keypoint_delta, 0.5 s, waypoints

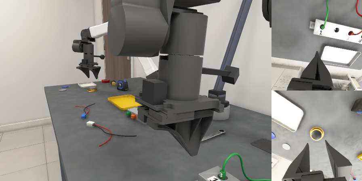R -263 191 1157, -7 100 3, 94 8 -32, 52. L 91 163 275, -5 100 -3, 46 0 -89, 0. Camera 279, 0 24 97, 100 1 0

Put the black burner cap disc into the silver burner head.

R493527529496500494509499504
